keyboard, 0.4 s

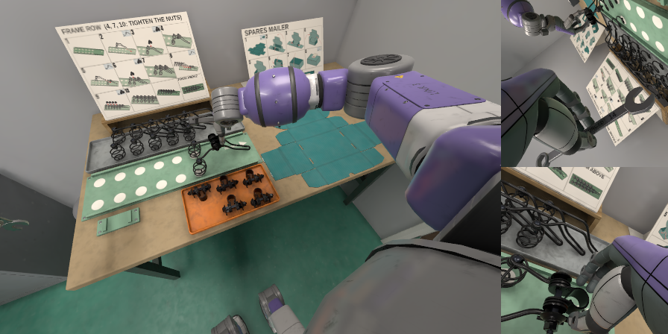R -100 447 446, -8 100 0, -18 -1 98, 34, tips 15 22 125, 24 72 125, 6 71 125, -10 40 65. L -509 319 118, -50 0 87, -87 0 -50, 7, tips 14 -37 125, 22 -59 126, 4 -59 125, -10 -41 66. Base. Head -30 55. Camera 559, 0 82 58, 100 0 0

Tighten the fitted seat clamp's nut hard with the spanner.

R> a20 r24 s8 k3 q9 l4 index 0 -1 0 ring 0 0 1 L> x7
